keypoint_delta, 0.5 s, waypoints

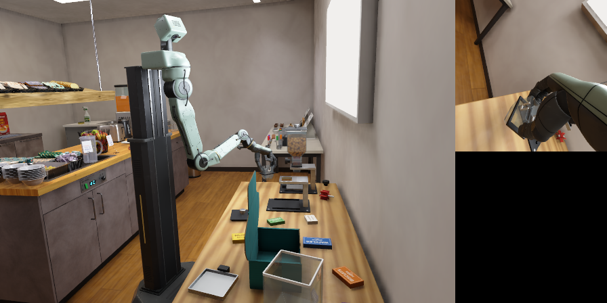R 226 495 1930, 23 94 -25, 90 -10 41, 57, tips 20 16 149, 30 92 150, 8 92 150, -14 51 69. Base. Camera 607, -1 19 98, 100 4 0

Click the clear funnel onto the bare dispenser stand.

R478446430515499506486503499t506557480i497469492m499470490r500500499 B500500500
